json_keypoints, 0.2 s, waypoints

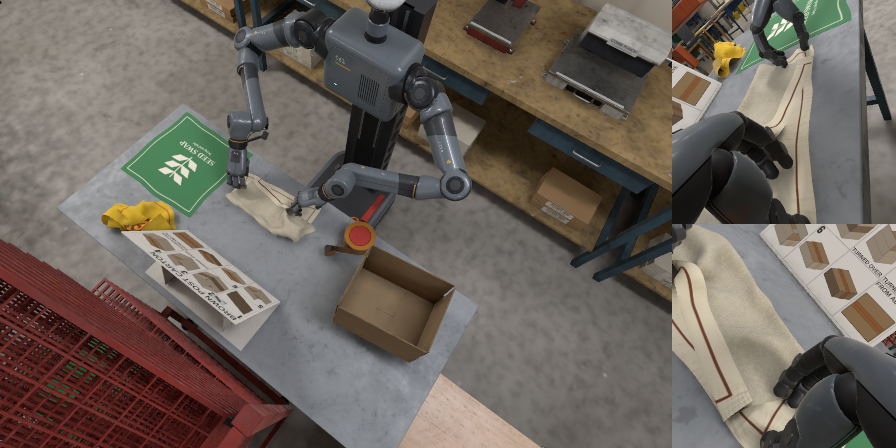R 507 -205 17, 0 1 -100, 90 43 0, 34, tips 17 22 124, 26 73 125, 6 72 125, -15 71 121. L 453 53 16, 0 0 -100, -60 80 0, 47, tips 17 -15 124, 26 -78 125, 6 -78 125, -15 -78 121. Base. Camera 979 446 1299, -37 -19 -91, -58 81 7
{"right": {"points": [507.3, -206.4, 137.1, 482.6, -216.7, 17.0, 531.7, -193.6, 17.2], "thumb": [17.0, 21.5, 123.8], "index": [25.9, 72.7, 125.2], "middle": [5.6, 72.0, 124.9], "ring": [-14.7, 71.0, 121.5]}, "left": {"points": [453.0, 53.5, 136.4, 432.9, 79.8, 16.3, 473.0, 26.1, 16.5], "thumb": [16.9, -14.6, 123.5], "index": [26.4, -78.0, 124.7], "middle": [5.6, -78.3, 124.6], "ring": [-15.3, -77.6, 121.1]}, "base": [0.0, 0.0, 0.000]}

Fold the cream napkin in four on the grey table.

{"right": {"points": [509.1, -205.8, 132.8, 487.8, -214.2, 12.9, 528.6, -195.1, 12.8], "thumb": [17.0, 26.6, 123.8], "index": [24.9, 65.7, 125.2], "middle": [5.6, 66.6, 124.7], "ring": [-13.7, 65.2, 120.9]}, "left": {"points": [456.3, 50.3, 132.8, 437.5, 74.2, 13.0, 472.8, 27.0, 12.5], "thumb": [16.9, -19.0, 123.5], "index": [26.4, -73.4, 124.7], "middle": [5.6, -73.3, 124.5], "ring": [-15.4, -72.8, 121.0]}}
